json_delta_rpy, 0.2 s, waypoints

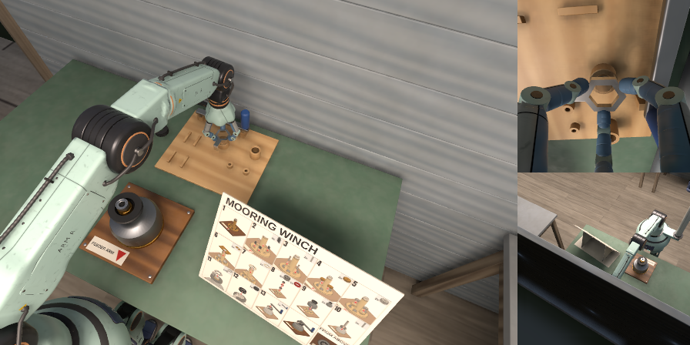R 679 -43 74, 0 0 -100, 84 -55 0, 42, tips 0 -28 147, 25 14 146, -25 15 147. Base. Camera 146 -375 867, 48 18 -86, 40 -92 4

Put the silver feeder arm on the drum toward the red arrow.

{"arm": {"position": {"x": -0.1, "y": 0.1, "z": 0.1}, "rotation": {"roll": 0.0, "pitch": 0.1, "yaw": 0.0}, "grip": 0.19, "thumb": {"thumb_x": 0.0, "thumb_y": 11.3, "thumb_z": -4.0}, "index": {"index_x": -13.9, "index_y": -8.0, "index_z": -5.0}, "middle": {"middle_x": 14.2, "middle_y": -8.9, "middle_z": -5.9}}, "base": {"forward": 0.0, "left": -0.1, "turn_left": 0.0}}
